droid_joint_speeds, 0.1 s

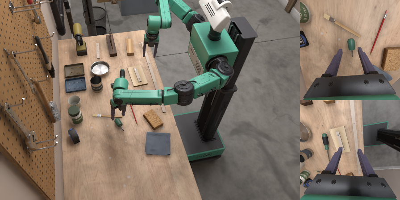R joints 121 57 -96 137 112 -91 4, 359 -130 1052, 7 -2 -100, -97 25 -7, 50. L joints 99 28 -108 45 -78 80 -56, 599 191 964, 12 2 -99, -94 -32 -12, 50. Torso joints 758. Camera 648 963 2134, -16 -57 -80, -97 23 3

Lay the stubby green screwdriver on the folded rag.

[0.00, 0.00, 0.00, 0.00, 0.00, 0.00, 0.00, 0.38, -0.21, -0.07, -0.06, -0.04, -0.10, -0.25, 0.14, 0.37, 0.000]
